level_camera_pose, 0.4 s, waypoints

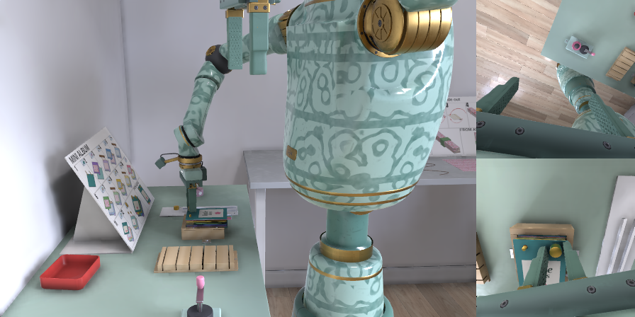R -141 467 1267, 0 100 0, -28 0 96, 25. L 10 29 638, 0 100 0, -24 0 97, 110. Base. Camera 1321, 0 25 97, 100 1 0
R465617567500600500472500596025 L502507409500600500476500597110 B500500500

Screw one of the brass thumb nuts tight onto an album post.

R465617567500600500407500536025 L503507409
